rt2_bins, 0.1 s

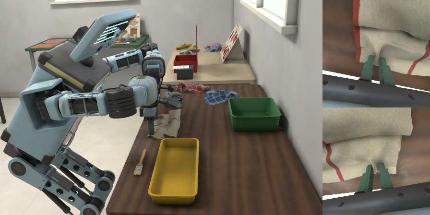R 436 -70 13, 0 0 -100, 7 -100 0, 15. L 431 104 13, 0 0 -100, 3 -100 0, 14. Base. Camera 674 -1431 645, -13 93 -35, 99 11 -6

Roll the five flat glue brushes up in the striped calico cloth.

0 128 128 128 129 127 128 229 128 128 128 128 128 128 230 128 128 128
